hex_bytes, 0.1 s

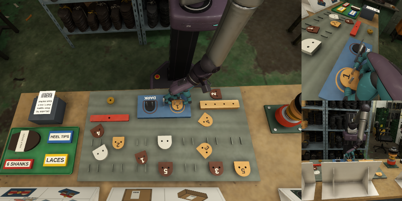R 71 741 296, -1 93 -37, -100 1 3, 33, tips 16 14 110, 15 81 111, 6 44 63, -10 43 56, -22 42 51. Base. Camera 1634, -6 92 39, 100 7 0

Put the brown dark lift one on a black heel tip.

82E7FF791800800800A738008008008008008008007F08068008178117F381780F800800800
